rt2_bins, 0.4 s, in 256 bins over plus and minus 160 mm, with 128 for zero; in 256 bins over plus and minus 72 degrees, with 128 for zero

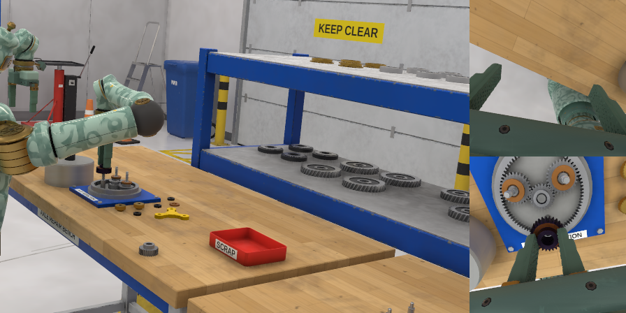R 473 -139 105, -1 0 -100, -24 -97 0, 25. L 510 337 198, 0 1 -100, 0 -100 -1, 110. Base. Camera -782 -1636 537, 76 62 -19, 64 -76 9

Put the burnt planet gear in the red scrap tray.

0 126 96 189 128 128 128 254 128 128 128 128 128 128 0 128 128 128
